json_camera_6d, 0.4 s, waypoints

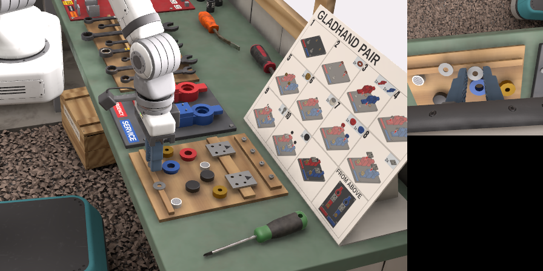R -96 47 1207, -6 82 56, -34 -55 77, 23. Base. Camera 775, 5 -82 -57
{"arm": {"position": [-0.096, 0.047, 1.207], "rotation": [-0.939, 0.148, -0.311, -0.340, -0.547, 0.765], "gripper": 0.023}, "base": [0.000, 0.000, 0.000]}

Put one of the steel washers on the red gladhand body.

{"arm": {"position": [-0.107, -0.025, 1.246], "rotation": [-0.939, 0.148, -0.311, -0.340, -0.546, 0.765], "gripper": 0.019}, "base": [0.000, 0.000, 0.000]}
